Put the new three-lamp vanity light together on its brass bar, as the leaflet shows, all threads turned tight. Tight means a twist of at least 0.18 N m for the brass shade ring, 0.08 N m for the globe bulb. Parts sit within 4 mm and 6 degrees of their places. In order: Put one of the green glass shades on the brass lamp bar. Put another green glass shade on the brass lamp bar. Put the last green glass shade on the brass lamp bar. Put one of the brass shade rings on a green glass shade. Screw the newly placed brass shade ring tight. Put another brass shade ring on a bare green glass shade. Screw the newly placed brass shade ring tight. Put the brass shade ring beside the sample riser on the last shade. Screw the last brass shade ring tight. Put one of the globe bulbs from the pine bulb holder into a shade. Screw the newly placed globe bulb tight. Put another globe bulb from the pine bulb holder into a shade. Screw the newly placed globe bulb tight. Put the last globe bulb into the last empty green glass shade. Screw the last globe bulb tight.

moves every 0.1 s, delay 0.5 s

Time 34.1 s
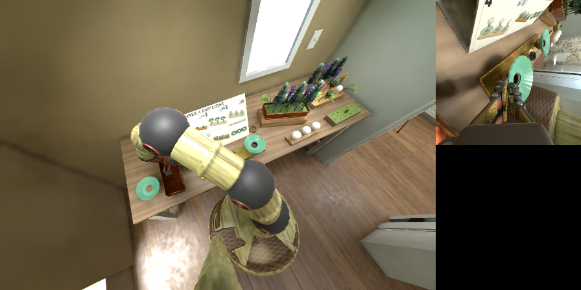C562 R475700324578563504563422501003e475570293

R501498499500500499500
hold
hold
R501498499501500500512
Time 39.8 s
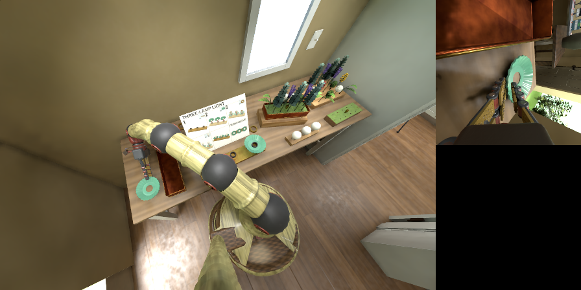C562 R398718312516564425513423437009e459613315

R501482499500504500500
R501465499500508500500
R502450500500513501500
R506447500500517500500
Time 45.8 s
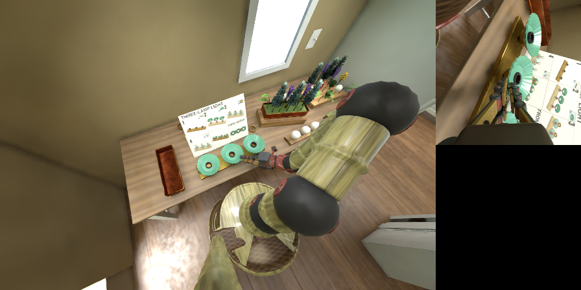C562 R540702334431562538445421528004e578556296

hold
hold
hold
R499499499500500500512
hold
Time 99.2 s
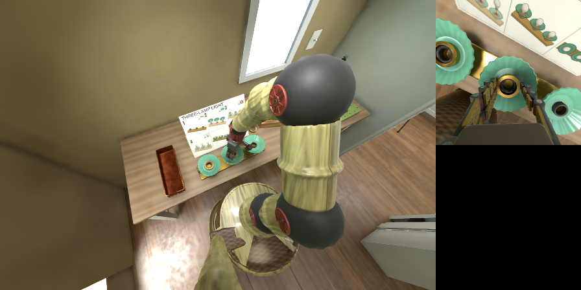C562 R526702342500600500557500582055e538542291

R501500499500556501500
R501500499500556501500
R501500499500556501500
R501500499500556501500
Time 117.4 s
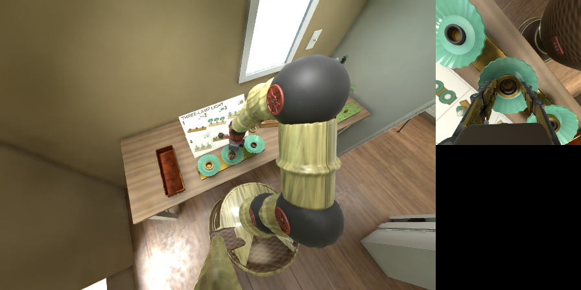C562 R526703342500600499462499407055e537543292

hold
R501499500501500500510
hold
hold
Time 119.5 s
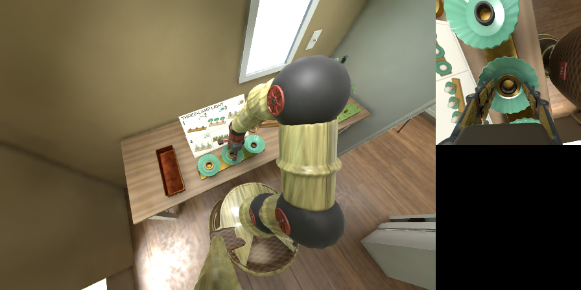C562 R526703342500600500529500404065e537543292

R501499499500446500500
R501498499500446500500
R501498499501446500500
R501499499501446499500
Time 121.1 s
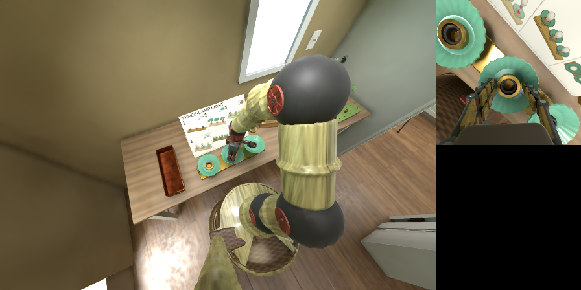C562 R526703342500600500529500596065e537543292

hold
hold
R501499499500512501492
R501499499500533501500
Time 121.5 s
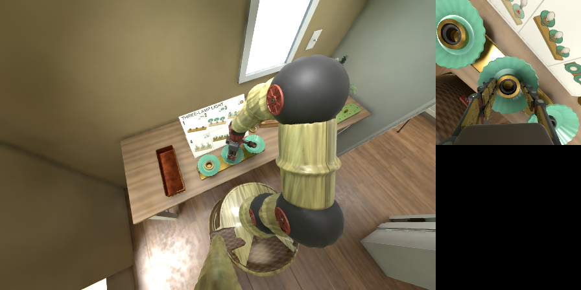C562 R526703342500600500529500596056e537543292

R501499499500549501500
R501499499500554500500
R501499499500555501500
R501499499500555501500
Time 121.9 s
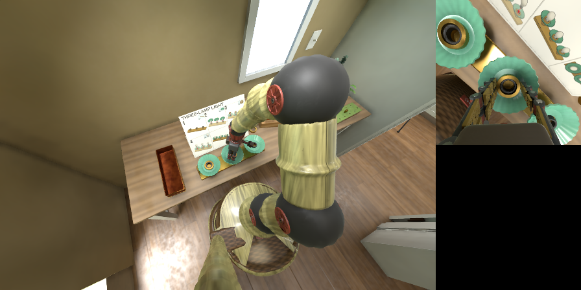C562 R526703342500600500531500595055e537543293

R501499499500555501500
R501499499500555501500
R501499499500555501500
R501499499500555502500
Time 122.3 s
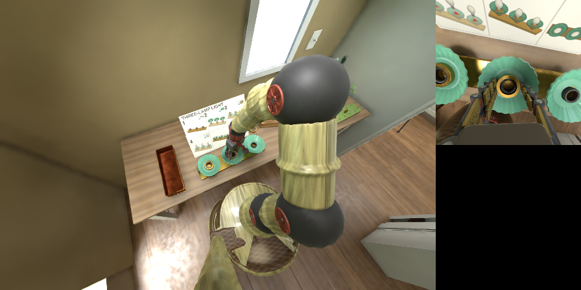C562 R526703342501600500585500553055e537543292

R501499499500555502500
R501499499501555502500
R501499499501555501500
R501499499501555501500
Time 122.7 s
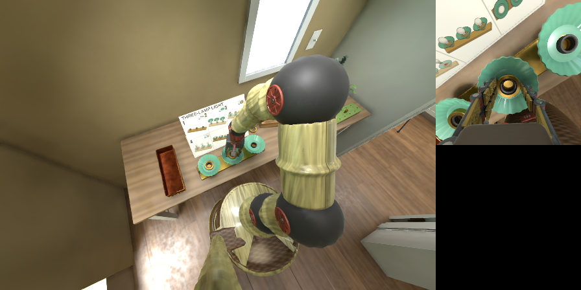C562 R526703342501600500597499476055e537543292

R501499499501555501500
R501499499501555501500
R501499499501551501500
R501499499501543501500
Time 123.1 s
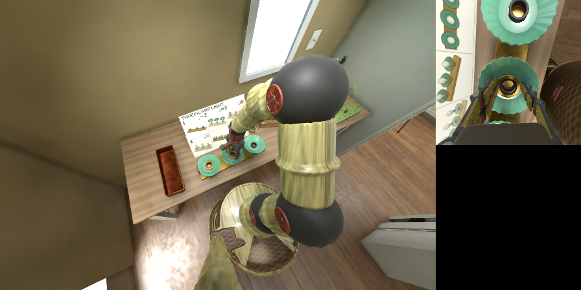C562 R526704342501600500550499413055e537543293

R501499499501534500500
R501499499501526500500
R501498499501518500500
R501498499501513500500
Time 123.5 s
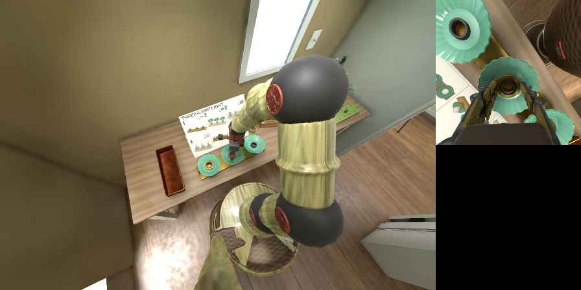C562 R526704342500600499472499404055e537543293

R501498499500508500500
hold
hold
R501498499500502500500
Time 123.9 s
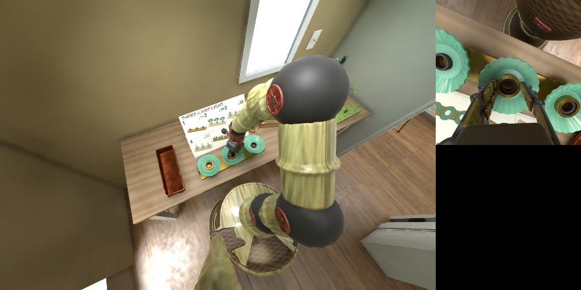C562 R526704341500600500432500427055e537543293

R501498499500504500500
R501498499500504500500
R500498499500504500500
hold
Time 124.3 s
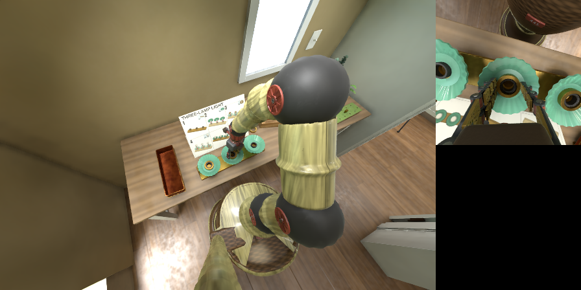C562 R526704341500600500425500434055e537543292

hold
R501498499500502500500
R501498499500503500500
R501499499500503500500
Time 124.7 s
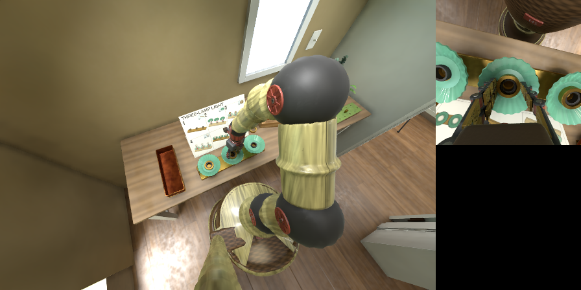C562 R526704341500600500423500437055e537543292

R500499500501503500500
hold
R500498500500502501500
hold
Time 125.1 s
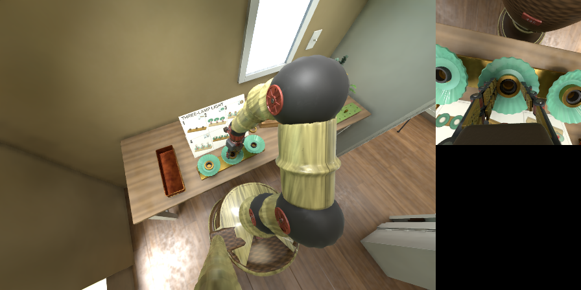C562 R526704341500600500421500439055e537543292

hold
hold
R501499499500502500500
R501499499500503500500
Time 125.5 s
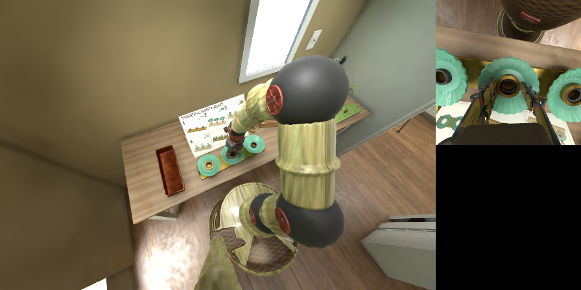C562 R526704342501600500419501441054e537543293

hold
hold
R501499499500501500510
hold
hold
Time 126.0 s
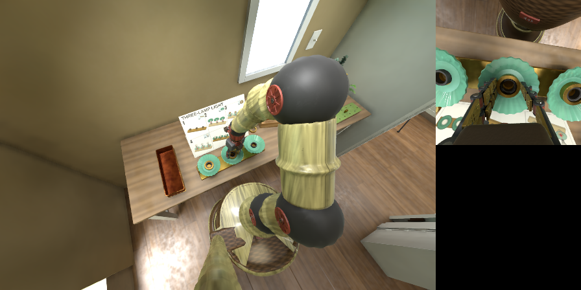C562 R526704342500600500418500442054e537543293

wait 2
R501498500
R501496500
R505484499500498501500
R511472499500495501500
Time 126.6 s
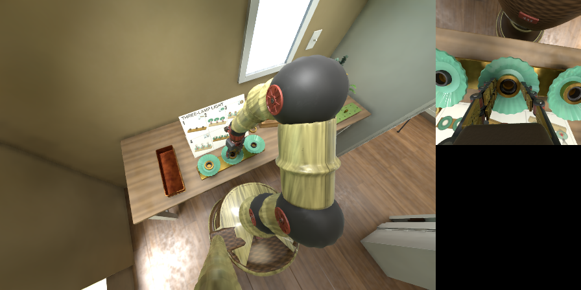C562 R526704342500600500418500443057e537543293

R528470499501489500500
R544476498500484499504
R553482499500482499500
R556487500500481499500
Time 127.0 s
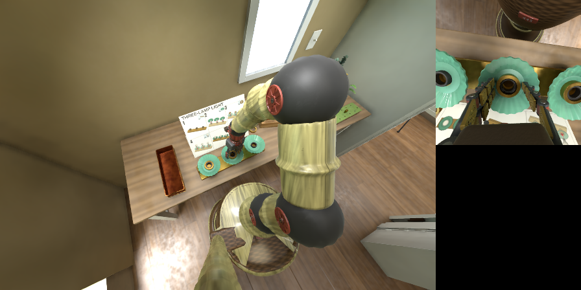C562 R526703342501600500417500444065e537543292

R557490499499480499500
R557492500499480498500
R556493503500481498500
R554495509500481498500
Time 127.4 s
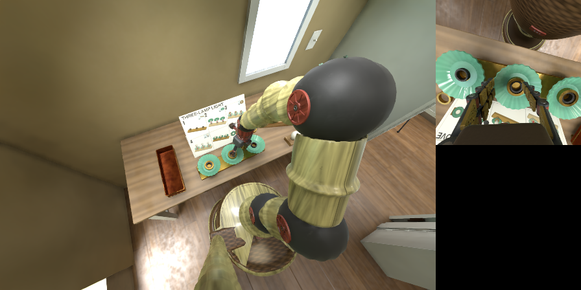C562 R536693342500600501427500432065e543538283

R549498521500480498500
R540501533500480498500
R524504545500481498500
R509507551500481498500
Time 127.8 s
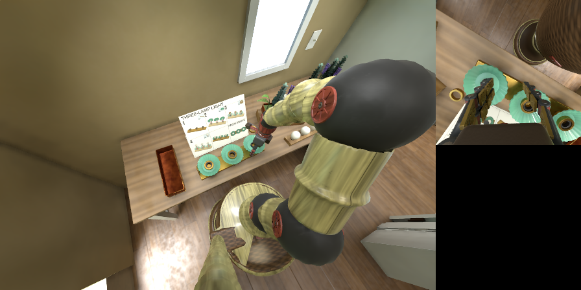C562 R559688342499600500449499414069e549536279

R495509552500480499500
R487509551501480499500
R482511550501481499500
R481513550501481500500
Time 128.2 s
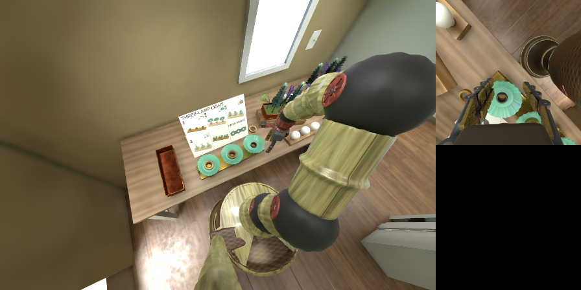C562 R578688350499600500475500403069e556538287

R481518548501481500500
R482521545501481500500
R484525537501483500500
R488527528502485500500
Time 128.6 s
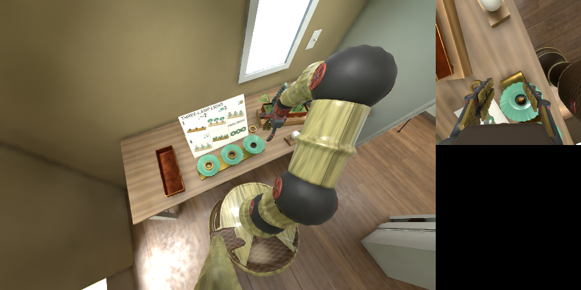C562 R579691371500600499503499400069e559545303

R492526516502490500500
R495522508501494500500
R498513502
R499504500
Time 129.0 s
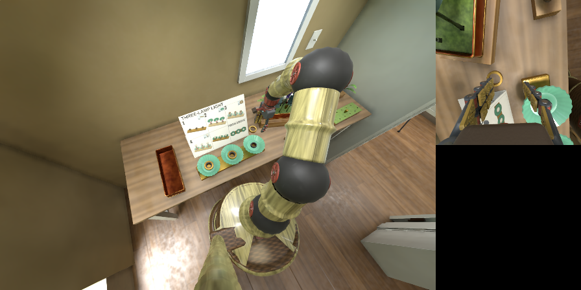C562 R572699391500600499530499405069e558555319

hold
hold
hold
hold
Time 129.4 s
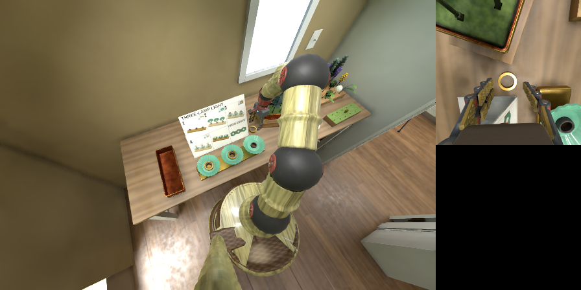C562 R569710400500600499545499411069e557564329

R498499499
hold
hold
R499498499
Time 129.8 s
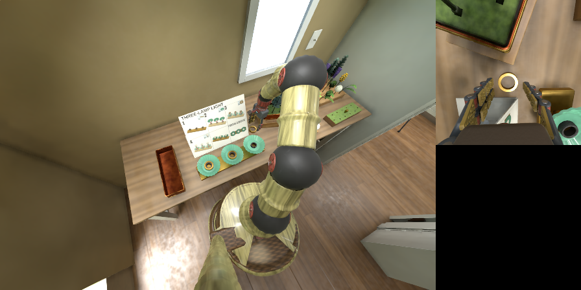C562 R568711400500600500545500411068e557564330

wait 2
R499509498
R498519498
R498522498
R499517499
R499509498
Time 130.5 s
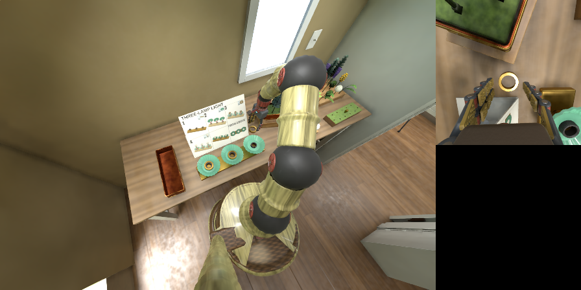C562 R568711400500600500545500411069e557565330

hold
R499498498501500500500
R499498498501500500480
R500498499
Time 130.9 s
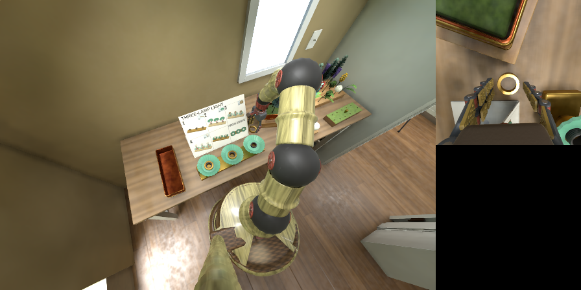C562 R568718400500600499545499411069e557568333

hold
hold
hold
hold
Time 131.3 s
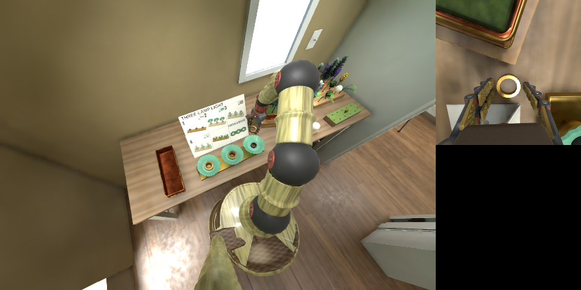C562 R567720400500600500545500411069e557570334

hold
hold
hold
R499498499500500500492
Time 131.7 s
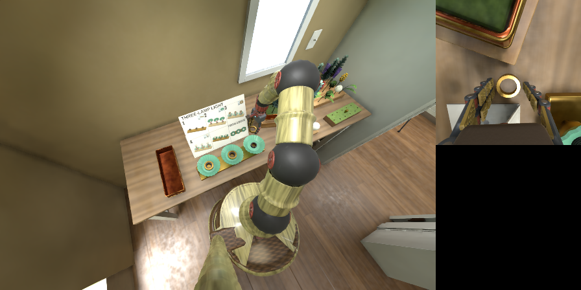C562 R567720400500600500545500411066e557570333

hold
hold
hold
hold
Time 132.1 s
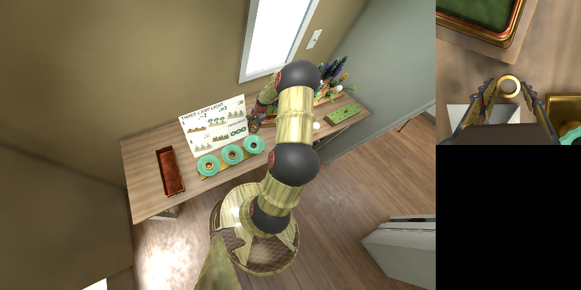C562 R568720400500600500545500411055e558570333

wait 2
R501484497
R503469494
R508458487
R512458478499499500500
R516460473499493500500
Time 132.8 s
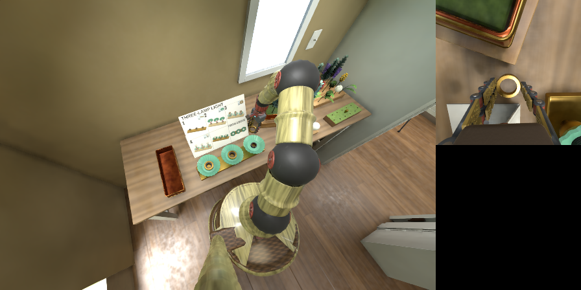C562 R567720400500600500545500411055e557570333

R517464470499486500500
R516467467499482500500
R512469465499481499500
R502475461499481499500
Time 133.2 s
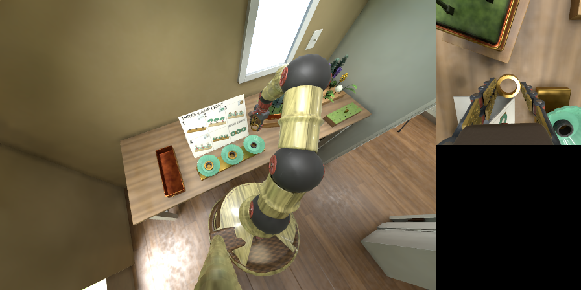C562 R570708396500600501546501411055e558563327

R491483458499481499500
R478494459499481500500
R470504464499481500500
R470513471499482500500
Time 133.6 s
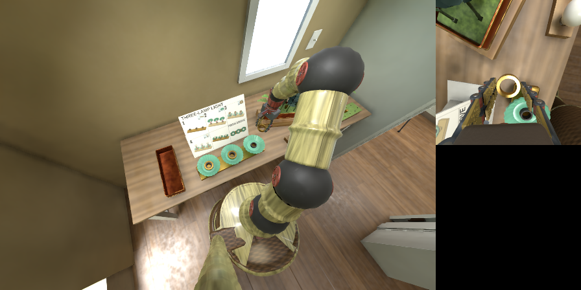C562 R576694384499600501563501422055e559551313

R475517476499484500500
R483520483500489501500
R491518491500494501500
R497511496
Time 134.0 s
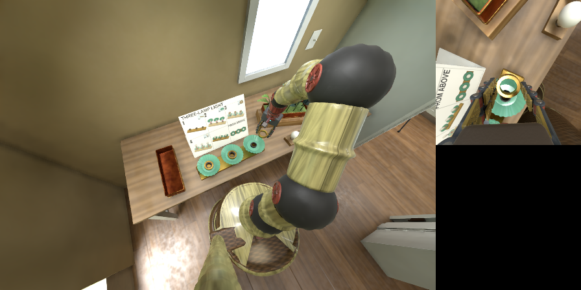C562 R571689368500600501582500442055e556543299

hold
hold
hold
hold
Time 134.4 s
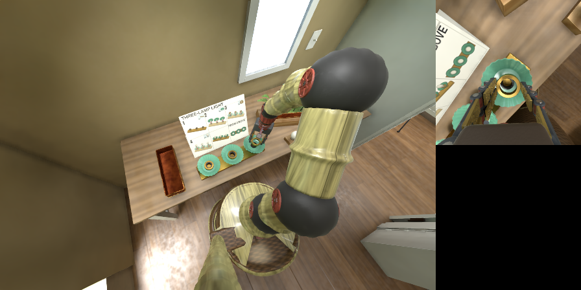C562 R562697359500600500591500460055e552543297

R500499499
R499500499
R497501498
R498502498
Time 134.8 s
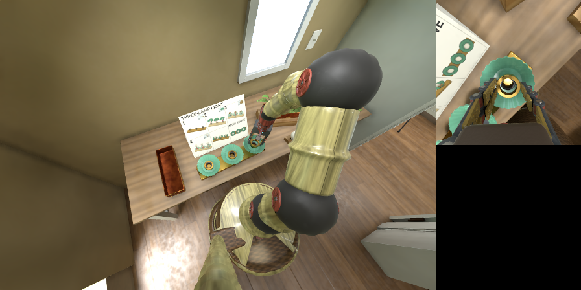C562 R561699359500600500592500460055e552544299

R499503499
R500504499
R500505499
R500504499
hold
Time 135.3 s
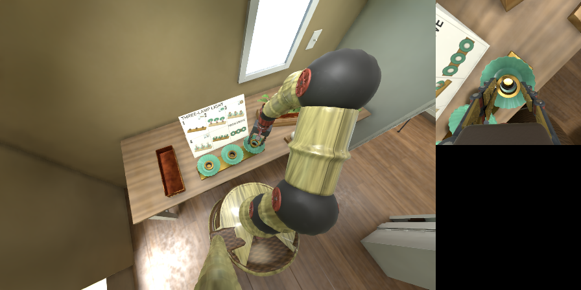C562 R561699359500600500592500460055e552544299

hold
R500500499
R500501499
hold
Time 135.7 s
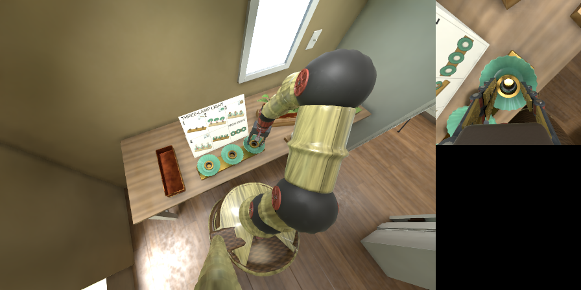C562 R561701359500600500592500460055e552545301

hold
R500501499501521500500
R500500500501542500500
R500500500500551500500
R500500500500552501500
R500500500501552501500
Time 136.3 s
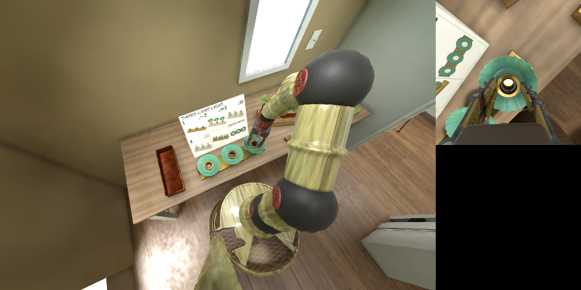C562 R561702359500600500592500460054e552546302

R500500500501553501500
R501500500501553501500
R501500500501552501500
R501500500501552501500
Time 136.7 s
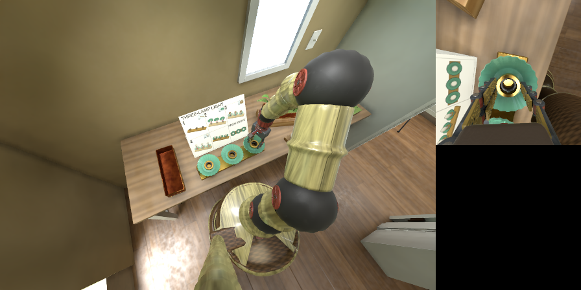C562 R561702359500600500556500417054e552546302

R501500499501552500500
R501500499501552500500
R501500499501553501500
R501500499501553501500
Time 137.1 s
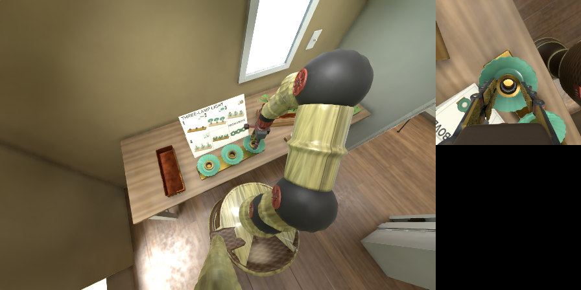C562 R561702359500600500483500401054e552546302

R501500499500549500500
R501500499500531500500
R501500499500512500500
hold
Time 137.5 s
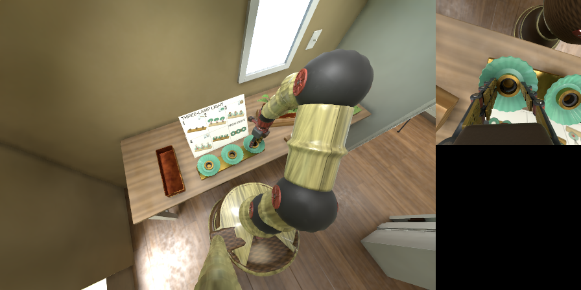C562 R561702359500600500420500440054e553546302

hold
R501499499
hold
hold
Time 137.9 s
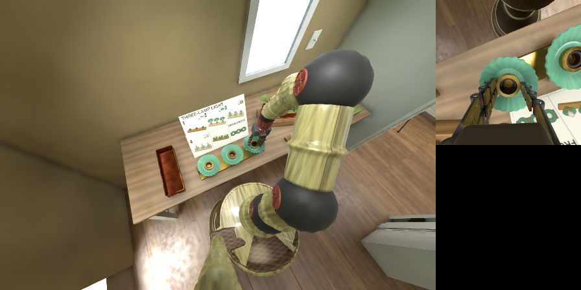C562 R561702359500600500400500491054e553546302

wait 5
R500498499500500500510
hold
hold
hold
R501499499
hold
R500499499
R500499499500486500500
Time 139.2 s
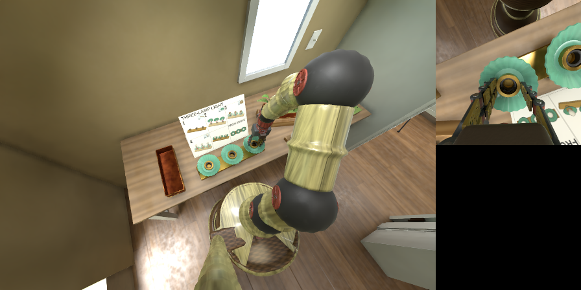C562 R561702359500600500400500492056e552546301

R500499499500464500500
R500500499500449499500
R500499499500444499500
R500499498500443499500
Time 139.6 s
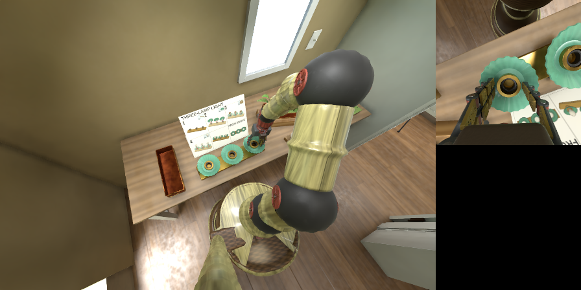C562 R561702359500600500400500492064e552546301

R500498499500443500500
R500498499500443500500
R500498499500444499500
R500499499500444499500
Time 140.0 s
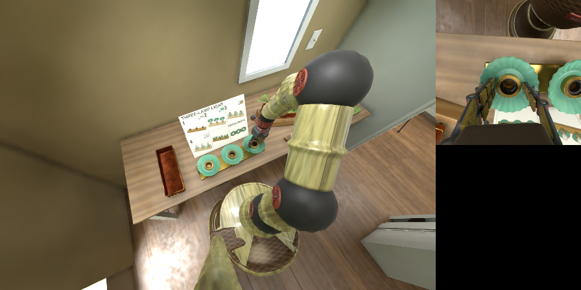C562 R561703359500600500419500441064e552546302

R500499499500443499500
R500498499500443499500
R500498499500444499500
R500498499500444499500
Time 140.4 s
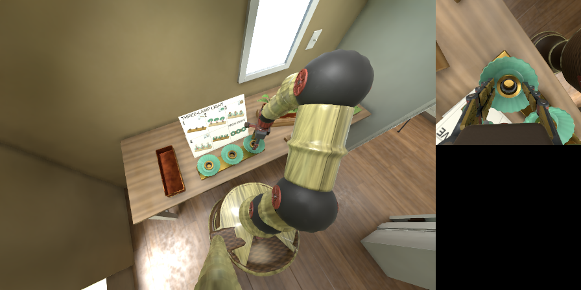C562 R561702359500600500489500401064e553546302

R500499499500443500500
R500499499500443500500
R500498499500444499500
R500498499500444499500
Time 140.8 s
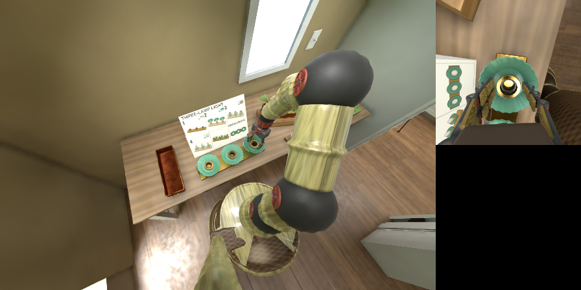C562 R561702359500600500566500425064e552546301

R500498499500443499500
R500499499500443499500
R500499499500444499500
R500498499500444499500
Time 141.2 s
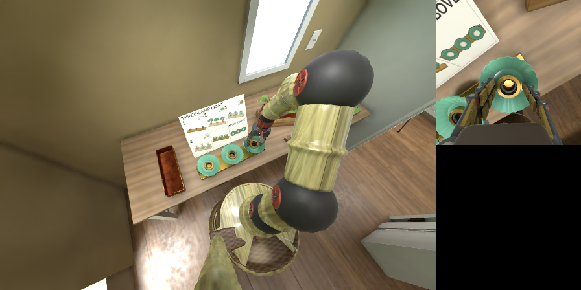C562 R561703359499600500600501498064e553546301

R500498499500444499500
R500498499500443500500
R500499499500443500500
R500498499500444499500
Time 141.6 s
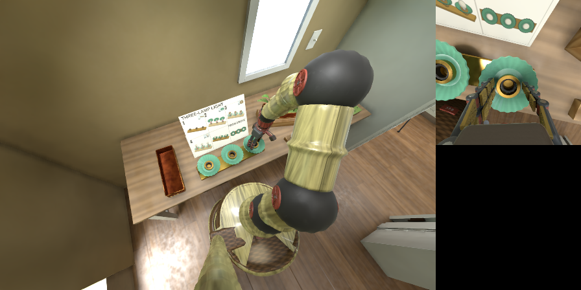C562 R561702359500600500569500572064e552546301

R500499499500444499500
R500498499500443500500
R500498499500444500500
R500498499501458500500
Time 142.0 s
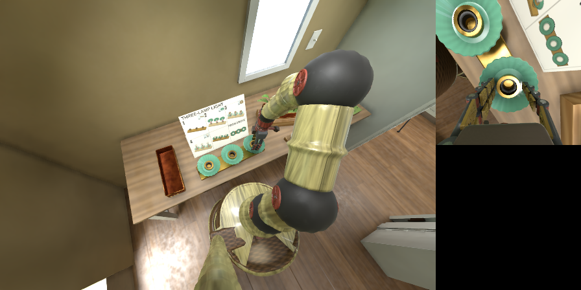C562 R561702359500600500493500600064e552546301

R500499499501480500500
hold
R500498499500500500484
hold
